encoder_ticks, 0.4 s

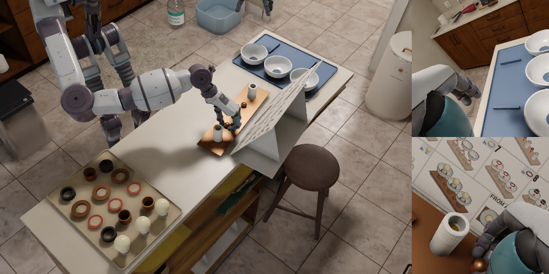R joints 87 16 -76 91 39 -73 50, 757 155 43, 0 -1 -100, 92 40 -1, 21, tips 22 38 153, 33 79 154, 9 80 153. L joints 116 119 -93 137 56 -76 67, 381 610 195, 1 0 -100, -70 -71 0, 119, tips 22 14 152, 34 -130 153, 9 -130 155. Torso joints 489. Camera 1557 -551 1267, -50 38 -78, 60 80 0
3037,2231,1186,3088,2488,1220,2612,21,22,38,153,33,79,154,9,80,153,3373,3408,990,3609,2683,1185,2806,119,22,14,152,34,-130,153,9,-130,155,489

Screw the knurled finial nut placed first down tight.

3090,2266,1147,3011,2839,1421,2077,18,22,37,154,33,77,155,9,77,154,3373,3407,990,3608,2683,1184,2807,119,22,14,152,33,-130,153,9,-130,155,489
